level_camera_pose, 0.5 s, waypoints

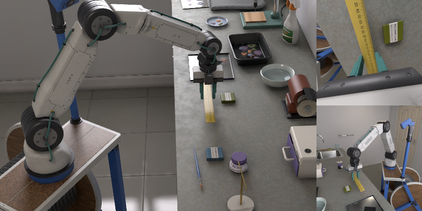R 129 1154 1667, 0 100 0, 100 0 0, 33. Camera 1209, -3 58 81, 100 5 0
R532788667500600500600500500033

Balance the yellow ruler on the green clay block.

R547790678500600500600500500030
